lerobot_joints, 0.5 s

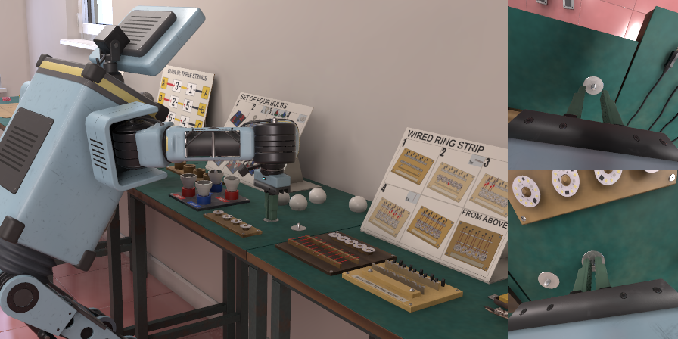R joints 130 54 -106 113 91 -79 62, 478 -264 15, 0 1 -100, 7 100 1, 9. L joints 111 76 -79 118 88 -91 38, 436 386 41, 0 0 -100, 7 100 0, 28. Torso joints 326. Base. Camera -689 -1739 603, 58 78 -24, 80 -60 1
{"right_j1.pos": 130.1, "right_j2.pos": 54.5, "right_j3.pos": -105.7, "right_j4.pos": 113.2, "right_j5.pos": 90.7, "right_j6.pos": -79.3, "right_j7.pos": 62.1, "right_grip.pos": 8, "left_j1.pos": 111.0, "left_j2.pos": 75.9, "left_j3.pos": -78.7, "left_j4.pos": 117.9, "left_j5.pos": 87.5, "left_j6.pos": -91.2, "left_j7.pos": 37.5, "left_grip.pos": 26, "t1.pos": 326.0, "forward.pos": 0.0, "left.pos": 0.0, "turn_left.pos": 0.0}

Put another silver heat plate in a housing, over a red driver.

{"right_j1.pos": 134.8, "right_j2.pos": 49.4, "right_j3.pos": -104.6, "right_j4.pos": 112.5, "right_j5.pos": 95.7, "right_j6.pos": -81.9, "right_j7.pos": 65.8, "right_grip.pos": 0, "left_j1.pos": 111.2, "left_j2.pos": 76.0, "left_j3.pos": -78.5, "left_j4.pos": 117.8, "left_j5.pos": 87.7, "left_j6.pos": -91.4, "left_j7.pos": 37.5, "left_grip.pos": 26, "t1.pos": 324.2, "forward.pos": 0.1, "left.pos": 0.0, "turn_left.pos": 0.0}
